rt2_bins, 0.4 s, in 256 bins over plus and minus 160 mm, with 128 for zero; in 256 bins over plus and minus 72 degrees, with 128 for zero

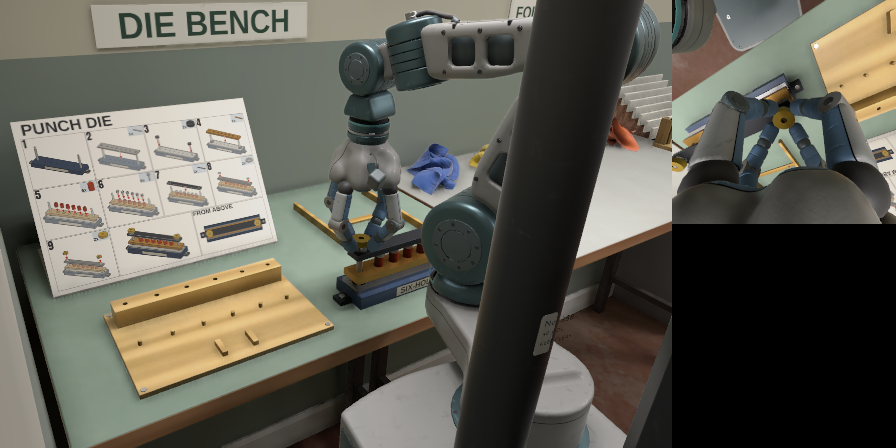R 391 53 110, 0 0 -100, 90 45 0, 28, tips 0 -24 156, 24 0 157, 0 23 156, -24 0 156. Base. Camera -296 411 514, 81 -37 -44, -40 -92 4

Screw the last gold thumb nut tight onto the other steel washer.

0 127 128 128 128 128 212 234 128 128 128 128 128 128 128 127 128 128 128 128 128 128 128
